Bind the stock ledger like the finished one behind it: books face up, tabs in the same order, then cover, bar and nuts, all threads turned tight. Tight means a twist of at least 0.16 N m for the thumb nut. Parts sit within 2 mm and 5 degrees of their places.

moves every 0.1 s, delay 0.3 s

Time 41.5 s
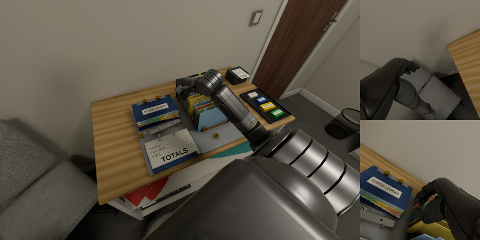C551 R507615387480597517462476590007t515535624i524558625m506558626r490541566l478539560e578613315 L385557312500600500562500421096t515512623i521394624m504394625r487393622l472396602e378554233 E462550

R559497506503501499500
R555504498502501497500
R549509491501501494500
R535511487499501492500
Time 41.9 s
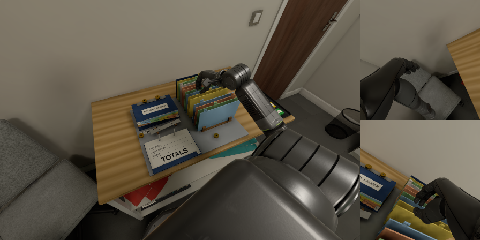C551 R532611393479595523463471588007t515535624i524558625m506558626r490541566l478539560e594607305 L385557312500600500562500421096t515512623i521394624m504394625r487393622l472396602e378554233 E462550

R522510487498501492500
R510507492499500494500
hold
R499500499500500499500
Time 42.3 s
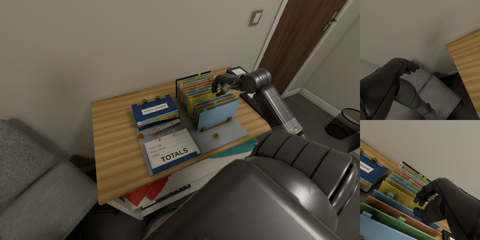C550 R547615390487596523462474589007t515535624i524558625m506558626r490541566l478539560e598607297 L385557312500600500562500421096t515512623i521394624m504394625r487393622l472396602e377554233 E462550

hold
R499498499
R499503499
R499511498
